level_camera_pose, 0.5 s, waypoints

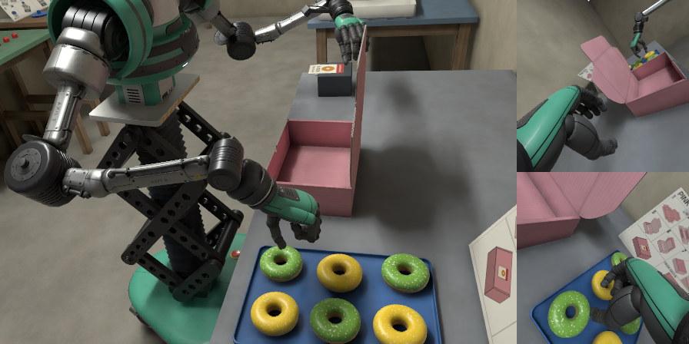R 13 554 584, 0 100 -1, 98 1 19, 24, tips 15 20 124, 15 74 125, 6 43 74, -10 40 66, -21 39 59. L 209 459 1205, 5 86 -50, -8 50 86, 50, tips 15 -14 124, 21 -79 125, 4 -79 126, -13 -80 122, -28 -82 109. Base. Camera 1442, -6 56 82, 99 10 0
R503638396500600499598501519024t500500500i500500500m500500500r500500500l500500500 L552615551505586450492550586050t500500500i500500500m500500500r500500500l500500500 B500500500

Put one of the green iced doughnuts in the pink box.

R503655400500600499598501519025t500499500 Li500499501r500499500l500501500
